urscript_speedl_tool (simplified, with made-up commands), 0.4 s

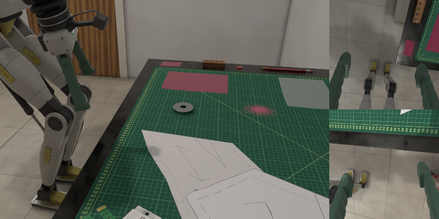R -187 320 679, 18 96 20, 8 19 -98, 124. L 66 169 1205, 0 100 0, -17 0 -99, 124. Camera 423, 0 49 87, 100 0 0

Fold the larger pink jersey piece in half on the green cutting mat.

right: speedl(in_tool([0.057, -0.129, 0.114, 0.27, 0.00, -0.30]), a=5)
right: rq_move(0)
left: speedl(in_tool([0.000, 0.000, 0.000, 0.00, 0.00, 0.00]), a=5)
left: rq_move(0)
